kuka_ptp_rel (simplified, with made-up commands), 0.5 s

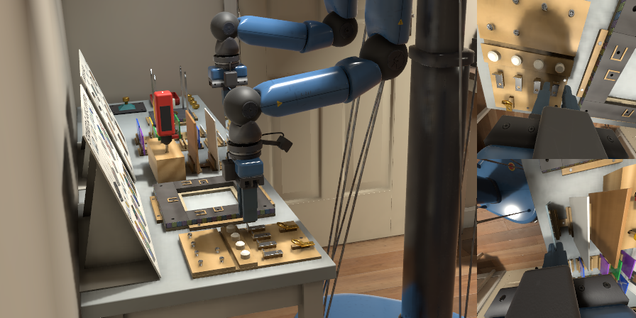R joints -11 -7 109 0 -102 -87, 386 -160 142, 0 0 -100, 99 13 0, 3. L joints 15 -3 89 0 -86 -8, 398 300 51, 0 0 -100, 13 -99 0, 26. Torso joints 816. Base. Camera 525 1508 585, -9 -94 -33, -99 11 -5

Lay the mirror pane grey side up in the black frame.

R: PTP_REL {A1 -4.37, A2 2.61, A3 2.95, A4 3.81, A5 -7.62, A6 13.56}
R: GRIP(0.5)
L: PTP_REL {A1 0.11, A2 0.02, A3 -0.06, A4 0.04, A5 0.03, A6 -0.11}
